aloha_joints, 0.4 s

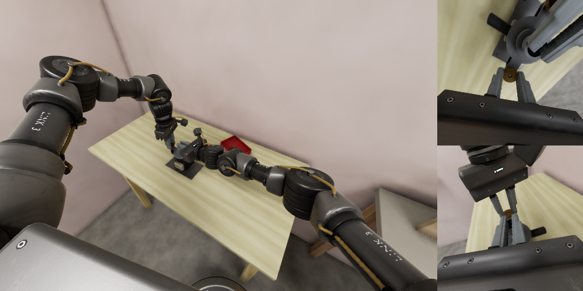R joints 65 -17 -98 52 -2 -7 -107, 577 342 160, 37 88 -31, 92 -39 0, 9. L joints 100 38 -126 74 -63 16 -140, 595 411 124, 0 0 -100, -100 -4 0, 25. Torso joints 798. Base. Camera 127 25 676, 68 21 -71, 30 -95 0
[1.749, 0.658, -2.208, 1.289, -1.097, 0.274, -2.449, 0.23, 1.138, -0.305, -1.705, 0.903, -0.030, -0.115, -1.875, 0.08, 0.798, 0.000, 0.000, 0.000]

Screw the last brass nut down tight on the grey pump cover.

[1.783, 0.640, -2.298, 1.305, -1.026, 0.312, -2.896, 0.14, 1.138, -0.309, -1.707, 0.893, -0.039, -0.113, -1.874, 0.09, 0.797, 0.000, 0.000, 0.000]
